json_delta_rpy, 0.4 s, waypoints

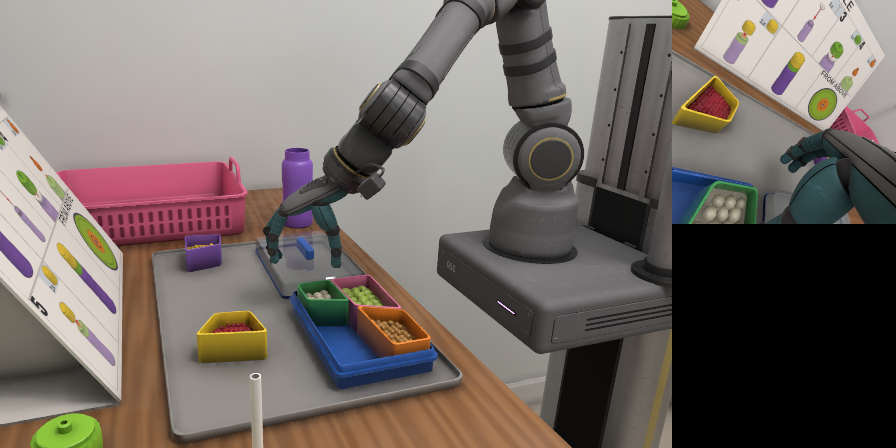R 465 65 85, -3 -4 -100, 85 -53 -1, 69, tips 13 -1 104, 18 80 105, 4 80 105. Base. Camera 658 731 368, -31 -89 -32, -94 33 2

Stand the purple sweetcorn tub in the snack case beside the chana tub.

{"arm": {"position": {"x": 65.2, "y": -126.6, "z": -0.7}, "rotation": {"roll": 1.4, "pitch": -1.3, "yaw": -32.5}, "thumb": {"thumb_x": 0.1, "thumb_y": 0.6, "thumb_z": 0.0}, "index": {"index_x": -0.1, "index_y": -0.6, "index_z": -0.1}, "middle": {"middle_x": -0.2, "middle_y": -0.5, "middle_z": 0.0}}, "base": {"forward": 0.0, "left": -0.1, "turn_left": 0.0}}
